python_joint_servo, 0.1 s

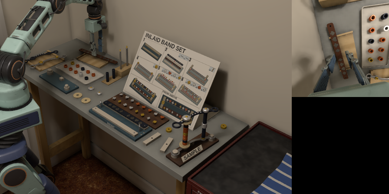R joints -35 63 -2 50 2 67 -78, 588 376 56, 0 0 -100, -94 -35 0, 41. Torso joints 395. Base. Camera -276 -1412 1093, 45 69 -56, 84 -55 0
arm.servo_j([-0.611, 1.101, -0.043, 0.875, 0.041, 1.162, -1.358])
arm.gripper.move(0.041)
torso.move(0.395)
base.move(0.000, 0.000, 0.000)

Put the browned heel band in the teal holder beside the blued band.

arm.servo_j([-0.612, 1.113, -0.043, 0.851, 0.041, 1.174, -1.355])
